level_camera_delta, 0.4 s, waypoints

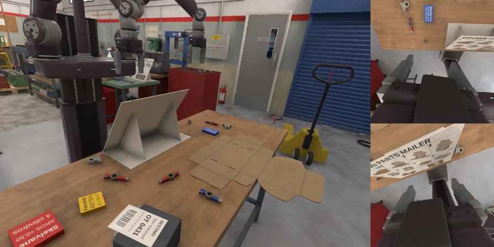R -224 105 843, 0 100 0, -71 0 -70, 94. L 62 64 1131, -1 100 0, -71 0 -70, 94. Base. Camera 463, 3 36 93, 100 -7 0

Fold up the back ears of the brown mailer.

R454569421500500499465 L505572413500500500469 B500500500
